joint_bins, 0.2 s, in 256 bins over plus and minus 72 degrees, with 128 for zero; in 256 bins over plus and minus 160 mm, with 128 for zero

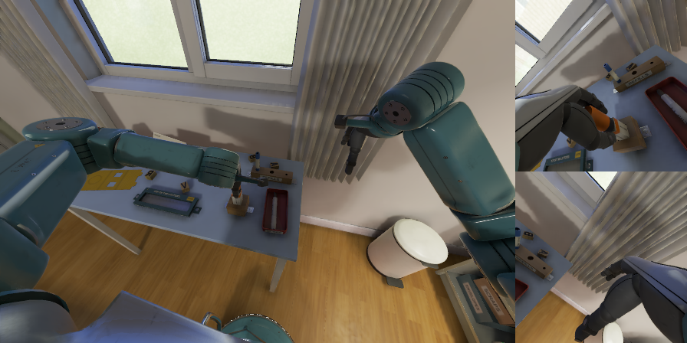R joints 73 19 -45 105 33 -109 50, 565 -107 247, 0 0 -100, 100 0 0, 96, tips 15 -12 123, 21 106 124, 4 106 125. L joints 89 44 -95 129 41 -97 107, 467 183 119, 0 -1 -100, -92 -39 0, 37, tips 15 -21 124, 24 -72 125, 7 -73 125. Torso joints 253. Base. Camera 167 23 547, 66 20 -73, 29 -96 0

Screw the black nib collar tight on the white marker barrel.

128 128 128 128 128 128 128 255 128 128 128 128 128 128 128 128 128 128 128 128 128 128 128 128 73 128 122 128 128 133 128 128 133 128 128 128 128 128
